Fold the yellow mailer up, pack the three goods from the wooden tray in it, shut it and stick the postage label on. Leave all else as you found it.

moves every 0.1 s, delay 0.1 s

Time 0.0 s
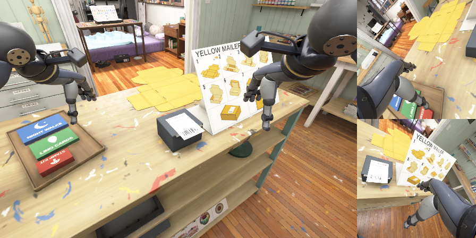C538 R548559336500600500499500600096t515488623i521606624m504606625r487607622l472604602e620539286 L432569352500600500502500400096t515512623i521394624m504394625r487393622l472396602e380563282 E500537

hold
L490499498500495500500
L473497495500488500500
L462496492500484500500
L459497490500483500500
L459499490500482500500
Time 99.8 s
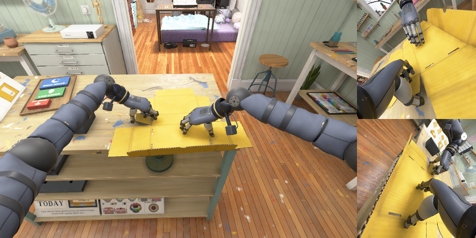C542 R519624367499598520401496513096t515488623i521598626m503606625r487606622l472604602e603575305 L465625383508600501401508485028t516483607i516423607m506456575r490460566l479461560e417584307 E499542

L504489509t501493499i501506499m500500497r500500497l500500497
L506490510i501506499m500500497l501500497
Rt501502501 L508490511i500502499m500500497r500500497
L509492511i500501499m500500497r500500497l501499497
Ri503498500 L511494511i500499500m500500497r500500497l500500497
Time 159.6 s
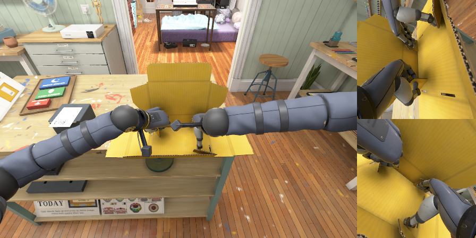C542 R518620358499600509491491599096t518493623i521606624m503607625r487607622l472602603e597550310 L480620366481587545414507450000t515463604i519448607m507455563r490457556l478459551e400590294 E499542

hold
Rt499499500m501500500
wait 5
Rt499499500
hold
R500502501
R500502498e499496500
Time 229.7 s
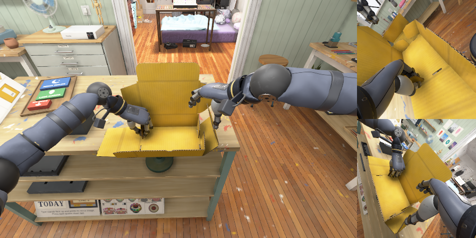C542 R522586351487597520437477574089t515495625i521599625m504599626r487599622l472598606e617544295 L465624365500599513400501496000t516459623i521447625m504448623r487449621l476450609e399587296 E499542

R522509498503518504500
R523509498503517504500e512508485
R522510498503517504500
R522510498503518503500
R519512498503518503500
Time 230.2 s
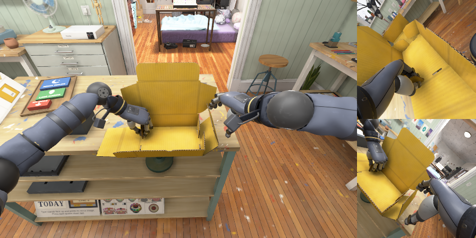C542 R534590348488594531466467588089t515495625i521599625m504599626r487599622l472598606e625549286 L465624365500599513400501496000t516459623i521447625m504448623r487449621l476450609e399587296 E499542

R514516498503518502500
R507522498502518501500
R499527498501518499500
R494531498501518498500l500502499e474512533
R491534498501518498500e468515536 Le502505499
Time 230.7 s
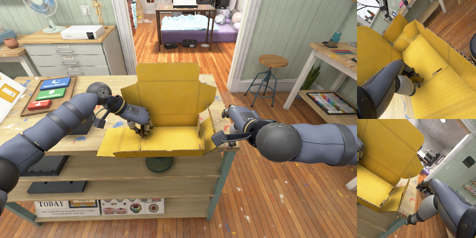C542 R540599345497592539498461592089t515495625i521599625m504599626r487599622l472598606e623555289 L465624365500599513400501496000t516459623i521447625m504448623r487449621l476450609e399587296 E499542

R489528499500514498500
R487517501500507498500
R490508502
R495504503
hold
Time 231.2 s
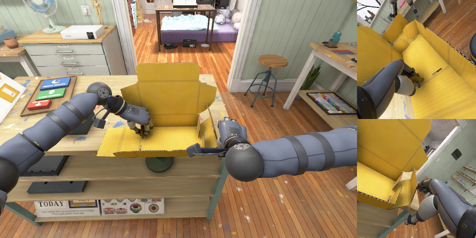C542 R536608343505591540512460591089t515495625i521599625m504599626r487599622l472600605e610561302 L465624365500599513400501496000t516459623i521447625m504448623r487449621l476450609e399587296 E499542

hold
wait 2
R498503506
R498503508499500500500
R498503507
hold
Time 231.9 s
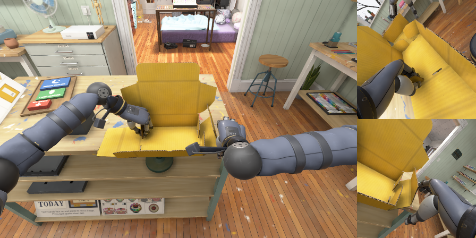C542 R535609344505592540512460591089t515495625i521599625m504599626r487599622l472600605e609562303 L465624365500599513400501496000t516459623i521447625m504448623r487449621l476450609e399587296 E499542

hold
R493502504
R487502505
R485501505499500499500
R486500504499501498500
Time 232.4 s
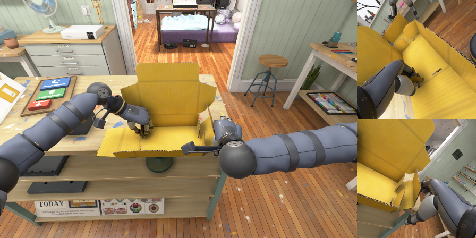C542 R532609345505592539512460591089t515495625i521599625m504599626r487599622l472600605e607562305 L465624365500599513400501496000t516459623i521447625m504448623r487449621l476450609e399587296 E499542

R485499503500501497500
R485500503500501496500e480497513
R485501504499502495500e478495514
R485501504499502495500
R485501504499502494500
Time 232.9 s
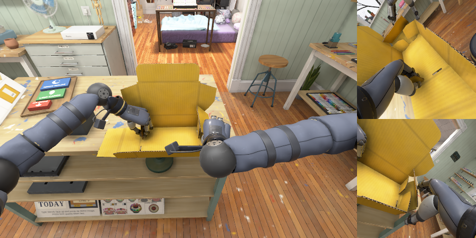C542 R525608344512591539512460591089t515495625i521599625m504599626r487599622l472600605e597561311 L465624365500599513400501496000t516459623i521447625m504448623r487449621l476450609e399587296 E499542

R486501504499502494500
R491502503i501501501
R496502503499501499500
hold
Ri501499500m500500499
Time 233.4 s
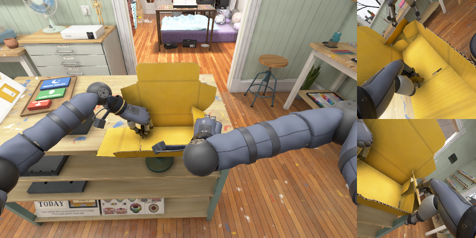C542 R521607344519591538512459591090t515495625i521601626m504599626r487599622l472600605e588561315 L465624365500599513400501496000t516459623i521447625m504448623r487449621l476450609e399587296 E499542

Ri500499500
Ri500499500
Rt500502500i500497500m500498500r500498500l500498501
R498503505501501499500t500503500i500499500
R497503506503503498500t500506501i500497500m500497500r500496500l500497502
R497503506503504498500t500508501i500496501m500497500
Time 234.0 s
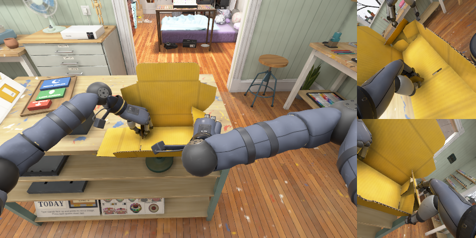C542 R521607345520590539513458590087t516497625i521599626m504598625r487598622l472598606e587561315 L465624365500599513400501496000t516459623i521447625m504448623r487449621l476450609e399587296 E499542

R497503506503504498500t500505500i500497500r500496500l500497502
R497503506503504498500t500506500i500497500m500498500e488492505
R497503506503504499500i500498500e484485505
R497502507504504498500t500506500i500496500m500497500r500496500l500497501e482480505 Le502506498
R497503507504504498500i500496500m500496500e481477505
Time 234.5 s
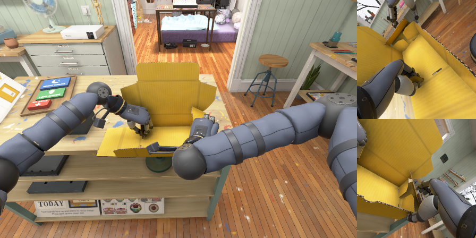C542 R520607346526586544519451585075t514504625i521595626m504594625r487593622l473592608e580559318 L465624365500599513400501496000t516459623i521447625m504448623r487449621l476450609e399587296 E499542

R497503507503505498500t501505500i500496500r500496500e478478504
R497502507503504498500t501505500i500496500m500496500r500496500l499499500e481479503
R498502506502502499500t502505500i500496500r500496500l499499500e487488501
R499502505500501500500t502506500i500496500m500496500r500497500l499499500
Rt501504500r500497500l499500499
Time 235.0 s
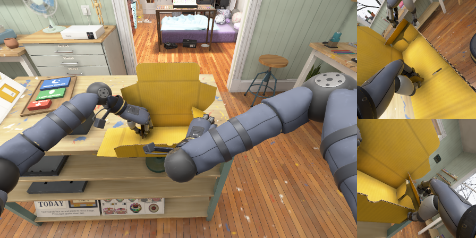C542 R520607347531583547522446581065t514509625i521589626m505588625r487586622l473585610e571549319 L465624365501599513400501496000t516459623i521447625m504448623r487449621l476450609e400587296 E499542

Rt501504500i500496500m500497500r500497500l499500499
Rt501504500m500497500r500497500l499501498
Rt501505500
Rt500504500r500497500l500500498
Rt500502500m499499500
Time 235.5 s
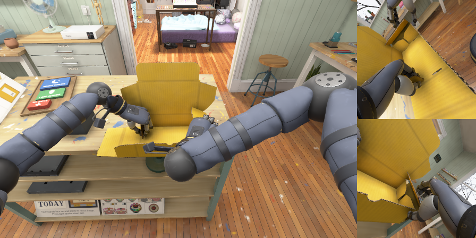C542 R520607347531583547523446581059t515511625i521586626m505584625r487583622l473583609e571549319 L465624365500599513400501496000t516459623i521447625m504448623r487449621l476450609e399587296 E499542

Rl500499500
R498503504499497499500t500500499r500499500e498494499
R496503504497490498500l500499500e503486497
R494503505496484497500i501500500e512483496
R494503505495482496500i501499500m500499500r500498500l500498500e516485495
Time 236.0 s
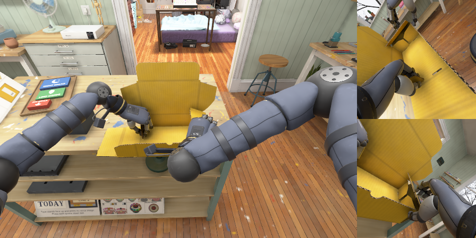C542 R519607348528583548514447584059t514510624i521586626m504583625r487580622l473582609e572546319 L465624365501599513400501496000t516459623i521447625m504448623r487449621l476450609e400587296 E499542

R494504505494482495500e516486494
R493504505493483493500e513486494
R493505505492485491500t502501501i500499500e509487495
R493506506491487490500e504487496
R493507506490490488500
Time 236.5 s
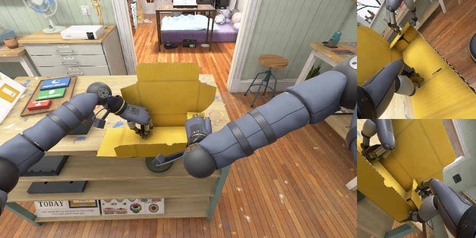C542 R516609348524586546481458589060t514510624i521586626m504583625r487579622l473581609e578538316 L465624365500599513400501496000t516459623i521447625m504448623r487449621l476450609e399587296 E499542

R493508506490493486500
R493509506490496485500
R494510506490499484500
R496509506491501485500
Re490503502
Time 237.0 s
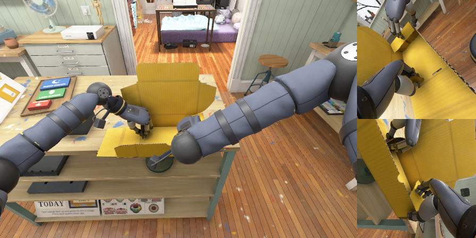C542 R514612349544583534465481592060t515509625i521585626m504583625r487578622l473581609e571534316 L465624365500599513400501496000t516459623i521447625m504448623r487449621l476450609e399587296 E499542

R499504504
R500504504499500500500
hold
hold
Re504509502
Re511522504
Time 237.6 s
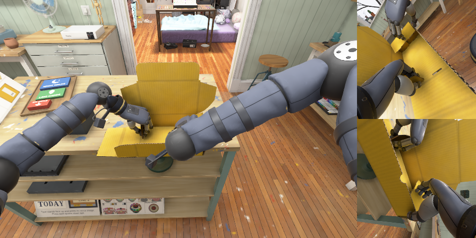C542 R514612349548582532465485592060t515509625i520585625m504583625r487578622l473581609e569534317 L465624365501599512400501496000t516459623i521447625m504448623r487449621l476450609e400587296 E499542

Re515532504
R500504504e516537503
Re515540502
Re513542501
Re510540499
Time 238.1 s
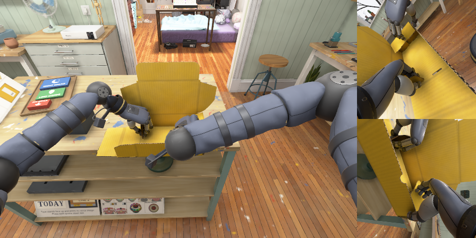C542 R514612349548582532464485592060t515509625i520586625m504583625r487578622l473581609e576550318 L465624365501599512400501496000t516459623i521447625m504448623r487449621l476450609e399587296 E499542

Re507532498 Le501507499
R500504504
hold
hold
hold
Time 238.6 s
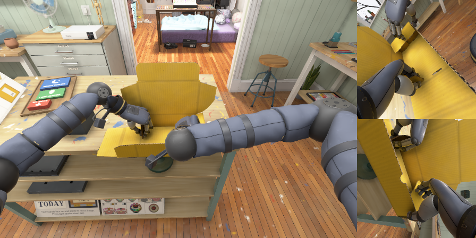C542 R514612349548582532464485592060t515509625i521586625m504583625r487578622l473581609e579562318 L465624365501599513400501496000t516459623i521447625m504448623r487449621l475450609e399587296 E499542

R500506505498502495500
R501508505496504490500
R502510506495505488500
R504512506495505489500
R506512505495503492500t500500499i501500500m500501500r500503500l500503501 L495523501
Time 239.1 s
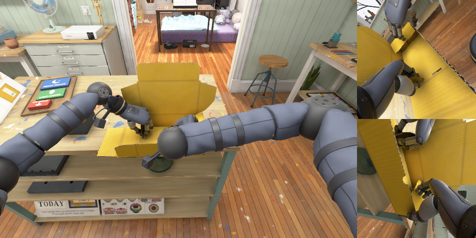C542 R514612349557577528466491594060t515510625i520586625m504583625r487578622l473581609e574561320 L465624365501599512400501496000t516459623i521447625m504448623r487449621l475450609e400587297 E499542

R508512503t500497499i501501500m500504500r500507500l500507500
R509511502496501497500t499492499i501505500m500509500r500513500l500510499
R510511502496501497500t499496500i502500501m500504500r500507500l500506499
R510511502495500497500t500492500i502505501m500508500r500510500l500508498
R510511502495499497500t500497500i503501501m500502500r500503500l500503499
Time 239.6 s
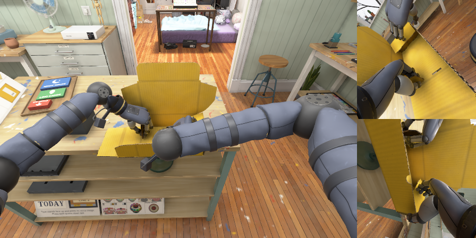C542 R514612348562574527465495594071t515504624i519592624m504589625r487589622l473590609e572561320 L465624365501599512400501496000t516459623i521447625m504448623r487449621l475450609e400587297 E499542

R511511503496496497500t500493500i503505501m500507500r500507500l500507497
R513511504496491498500i504504501
R514510505495487499500
R514510507495485500500
R513509508495483501500i505497501
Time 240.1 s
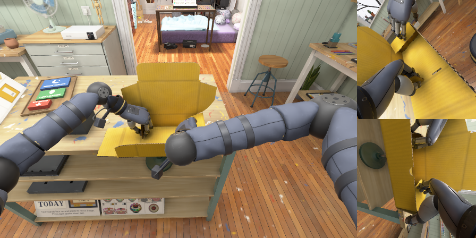C542 R517612347557574536450497586088t515497624i519602625m503596625r487597622l473598605e580560318 L465624365500599512400501496000t516459623i521447625m504448623r487449621l475450609e400587297 E499542

R513509509494483502500i505495502
R511509510492484503500i505494502e536494484
R508509511490484503500t500504500i503492501m501496500r500497500
R507509511490485503500i501493501
R506509511490486504500t500506500i501493500m501494500r500496500l500496502
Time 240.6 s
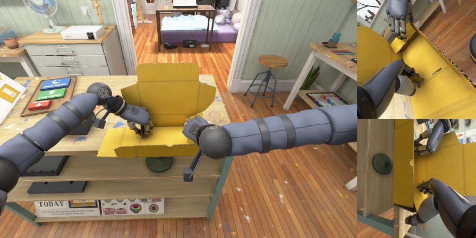C542 R520613350539579547425498566087t515497624i520602625m503596625r487597622l473598605e599557310 L465624365500599512400501496000t516459623i521447625m504448623r487449621l475450609e399587296 E499542

R506510510490486504500i501492501r500496500l500494503
R505510510489486503500t500505500i501492501m501495501r500496500l500493503
R504510509488487502500i501491501r500496500l500496501
R503510509487488502500t500505500m501494501r500496500l500496501
R502511508487488502500r500496500l500497501
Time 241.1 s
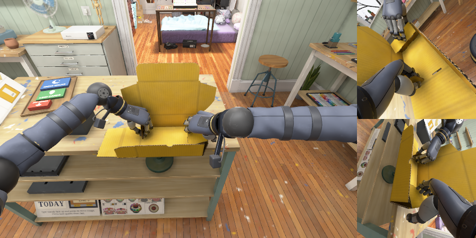C542 R521613353519588543410498543073t515505624i520596625m503590624r487590622l473591608e609554303 L465624365501599512400501496000t516459623i521447625m504448623r487449621l475450609e399587296 E499542

R502511508487488502500t500505500i501493500m502495501r500496500l500495501e499491500
R502512508486488501500i501493500m502495501r500495500e497493502
R502512509486488501500i501497501m502500502r500497500e492498506
R501512508485488500500t500507500i501495501m502498502r500497500l499498500
R500512508484487498500r500498500
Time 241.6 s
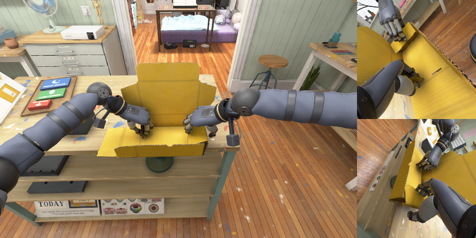C542 R520613356504596529402498521062t515510624i520589625m503585623r487584622l473585609e610550303 L465624365501599512400501496000t516459623i521447625m504448623r487449621l475450609e400587296 E499542

R498513507483486498500t500507500i500495500m501497501l500499500
R498513507484487498500t500505500i500495500m501496501r500498500l500498500
R500513504489492498500t500505500i500495500m501495501r500497500l500497500
R501512502t500506499i501495500m501495501r500496500l500497500
Rt500506499l500498500
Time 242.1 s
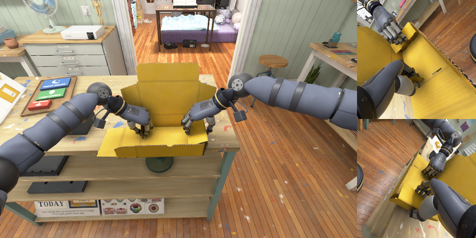C542 R519613358499600507400499501052t515517624i520584625m503583623r487581622l472582610e603556308 L465624365501599512400501496000t516459623i521447625m504448623r487449621l475450609e400587296 E499542

hold
Ri500495500l500499500
Rr500499500
Rt500508499i500494500m501495501
R502509501t501515498i500491500m501493501
R502506501t501516497i500490499
R502504501498499497500t501517497i500489499m501492501
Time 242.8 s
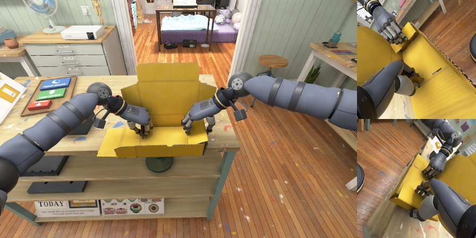C542 R519613358499600507400499501050t515518624i521584626m503583624r487577622l473580610e603556308 L465624365501599512400501496000t516459623i521447625m504448623r487449621l475450609e400587296 E499542

R501502501t501518496i500489499m501491500r500499500l500499500
R499502502497499501500t501518496i500489499m501490499r500498500l500498500
R497502502497500505500t501518496i500489499m501489499l500497500
R496503503497500507500
R494502504497499508500
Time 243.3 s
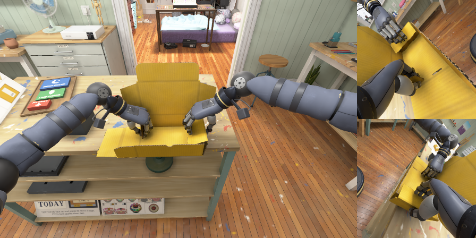C542 R519612357493600504400493500042t515520624i521576625m504578625r487576622l473577609e603557307 L464624365500599512400501496000t516459623i521447625m504448623r488449621l476450609e399587296 E499542

R492502504497499508500t501513498i500499500m500498500r500499500
R490502504497500508500t500509498i500504500m500502500 L494523501
R490503504498500505500t500506499i500506501
Rt499500500i500502501m500501501r500502500l500502500
hold
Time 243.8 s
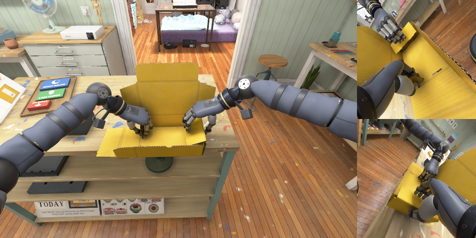C542 R517612358482598500402482500046t516515624i521577625m504576625r487575622l473577610e604563306 L464624365500599512400501496000t516459623i521447625m504448623r488449621l476450609e399587296 E499542

Rt499504500
Rt499507500
R498502504t500509500 L498503503499500500500
Rt500511500
Rt500510500
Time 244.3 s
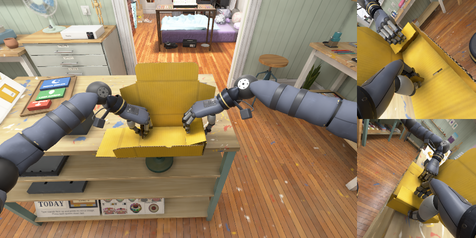C542 R517612358481598500402481500046t515515625i521575626m504576626r487577622l473578610e604563305 L465623365500599513400501496000t517459623i522447626m504448624r488450621l475451608e399586295 E499542

Rt499507499
R501501499m500499499 L500505500
L500505500499500500500
L500508499
R500502499 L498518497497499501500
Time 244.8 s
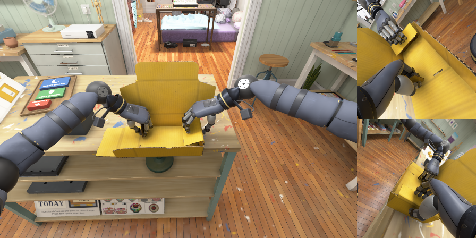C542 R517612357481598500402481500042t514519624i521575626m504577625r487577622l473578610e605563305 L465624365501599513400502496000t517459623i521447626m504449624r488450621l475451608e400586295 E499542

R499503498t501504500 L496526496495498502500
R499503498 L496527496494499502500
Rt502502500
Rt502502499
R499503503t502501499m501499500
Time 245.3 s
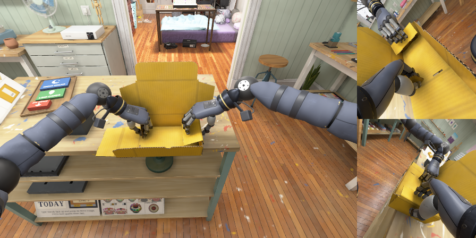C542 R517612357481598500402481500041t514520624i521575626m504576625r487577622l473578610e605563306 L465624365501599512400502495000t516459622i521447625m504449623r488451621l476451608e400587296 E499542

R499503503499500498500
R497506502499499491500t502501500
R495509502500499484500
R495513502500500482500t502500501m500498501
R497518502499500483500t501501500
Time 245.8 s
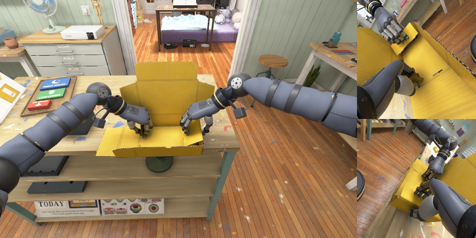C542 R516613357495600501400495499042t515518624i521575626m505575624r487577622l473578610e601560308 L465624365501599512400502495000t516459622i521447625m504449623r488450621l476451608e400587296 E499542

R500523503498500486500t501502500e482491510
R503527503498500488500i501501500m500502504
R506527503t501506499
Rm499505507
Rt501509499m499507507
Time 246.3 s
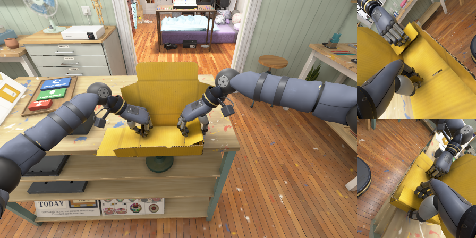C542 R515614358509600503400509499046t516513624i521577625m505571620r487577622l473578610e595554313 L465624366501599512400502495000t516458622i521447625m504448623r488450621l475451608e401587297 E499542

Rt501510500i500499500m499508508
Rt501511499
Rm499509509
R507525503t500508499i500502500m498514509r500503500l500503500
R507520503498500499500t500508499m498516509 L498526499
R507515503499500502500i500503500m498517509 L498526500
R506511503500501504500i500501500m499517508 L498526501
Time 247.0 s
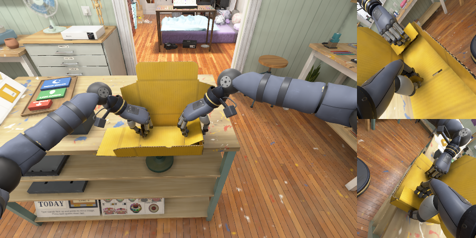C542 R515613357506600504400506498048t515515624i521578625m503578625r487579622l473581610e597554312 L465624366501599512400502495000t516458622i521447625m504448623r488450621l475451608e401587297 E499542

R504505503502502504500t501503500i500503500m500508502r500503500l500503500 L497526501
R503503501504505502500t501500500m500506500 L497526501
R502503500505508500500t500503500i500499500m500509499r500504500l500504500
R502503500506510498500t500501500m500501500r500499500l500499500
R503504500506510498500t500488501i500504500m501494497r500505500l500503500
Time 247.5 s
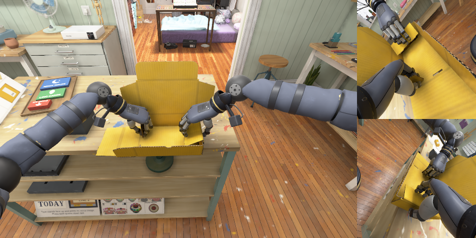C542 R517614356501599511400500507056t515519624i521584625m503596629r487583622l473585610e603555308 L465624366501599511400502495000t516458622i521447625m504448623r488450621l476451608e400587297 E499542

R503504500506510499500i500504500m501493497
R503504499506510499500t500486500i500506500m501497496r500508500l500505499e508486493
R502504498506511498500i500505500l500504499
R501503498505511497500t500494500i500506500m501501499r500506500l500506498
R501503498505511497500t500496500m501501499
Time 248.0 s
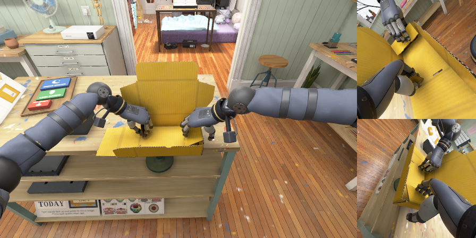C542 R518614354506597523403500526073t515504624i521592625m504592625r487590622l473591609e607549304 L465624366501599511400502495000t516458622i521447625m504448623r488450621l476451608e400587297 E499542

R501504498505512498500t500495500i500506500m500503500r500505500l500505498
R501504498505512498500m500502500
R500504498505512497500t500496500i499505499m500504500r500504499l499504498
R498504497506514496500t500497500i499501500
R497504497506516495500t500496500i500502500m500503500r500504500l500503498
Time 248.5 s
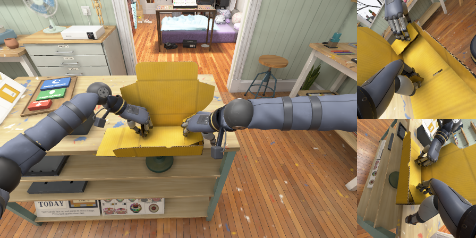C542 R519614350516594531411500547087t515498625i521600625m505599624r487597622l473596607e608548304 L465624366501599511400502495000t516458622i521447625m504448623r488450621l476451608e400587297 E499542

R496503496506517495500
R495503496506518495500i500499500m499500501e478500515
R494503497505518495500
R493503499504518495500i500497501m499498501
R493504499503518495500i500497501m500497501
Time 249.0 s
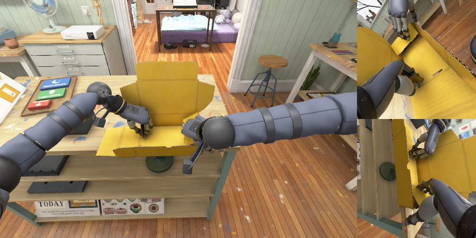C542 R518613346534588534431499572093t515494624i521602625m504602625r487600622l473596606e598549310 L465624366501599511400502495000t516458622i521447625m504448623r488450621l476451608e400587297 E499542

R493504500502517495500t500503500i500495501m500494501r500497500l499502499
R493504502500514495500t500504501i500496501m500498500
R493503504499512496500t500509501i500494501m500497500r500496500l499500500
R494503505499510497500t500515501i500491501m500495500r500497500
R495503505499508497500t500519501i500489501m500494500
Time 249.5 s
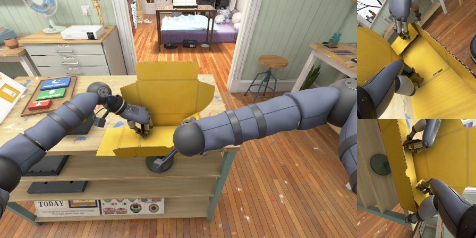C542 R514613345548584525453501588083t515501625i521597626m504601625r487596622l473594607e582550317 L465624366501599511400502495000t516458622i521447625m504448623r488450621l476451608e400587297 E499542

R498503504499505498500t501516500i500489501m500493500
R500504504t501512499i500489500m500493500
Rt500484498i500502499m500499500
Ri500504499
Rt499481499i500506499
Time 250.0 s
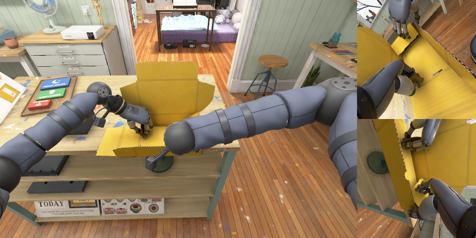C542 R513613345551583523458501591067t516510625i521591626m504593625r487595622l473594608e577551319 L465624366501599511400502495000t516458622i521447625m504448623r488450621l476451608e400587297 E499542

Rt499493499m500502500
R500504505t500501500i500499500m500500501r500497500l499500500
R500504506499499499500t500508501i500495501m500498501e499496500
R500503506499498499500t500511501i500494501m500497501r500495500l500498501
R500503506499497499500t500511500i500494500m500497500
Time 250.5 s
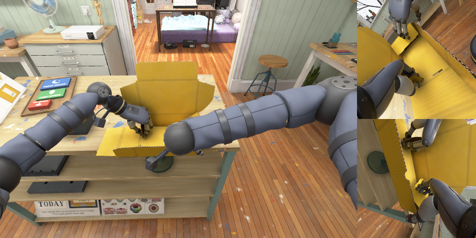C542 R513613345552582523457501590074t515503625i521592626m504592625r487593622l473592608e577550319 L465624366501599511400502495000t516458622i521447625m504448623r488450621l476451608e400587297 E499542

R500504506499497499500t500505500i500498500m500498500r500496500l500498501
R499504506499498499500t500507500i500495500m500496500r500497500
R499503506499498499500t500507499i500494500m500495500
R499504506499498498500t500507499i500493500m500495500
R500504506499499497500t500507499i500493500m500494500r500493500l500493500
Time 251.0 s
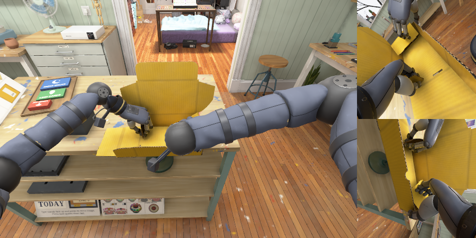C542 R513613346552581526453502588057t515514625i521586626m504587625r487588622l473590609e577549318 L465624366501599511400502495000t516458622i521447625m504448623r488450621l476451608e400587297 E499542

R500505506499499496500t500506499i500493499m500494499r500491500l500491500
R500505506499499496500t500503500i500495500m500495500r500491500l500492500
R500505506498499496500i500496500m500496500r500494500l499495500
R500505506498500496500t500501500m500497500r500496500
R500506506499500495500t500499500i500499500m500499500r500499500l500499500
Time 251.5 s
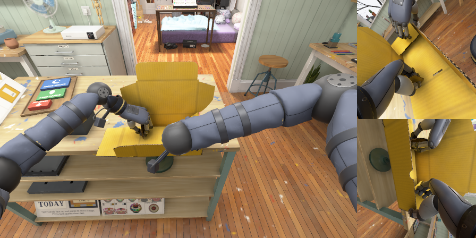C542 R513614347557578526452506587048t515518624i521580625m504581625r487577622l472579609e575549319 L465625366501599511400502495000t516458622i521447625m504448623r488450621l476451608e400587297 E499542

R500507506499499494500t500496500i500501500m501500500r500504500l500504500
R500507506499499495500t500495500i500502500m500502500r500506500l500506500
R500507506499500495500t500497500i500501500m500500501r500504500l500503500
R500507505499501495500
R500507505499501495500t500501500i500499500r500499500
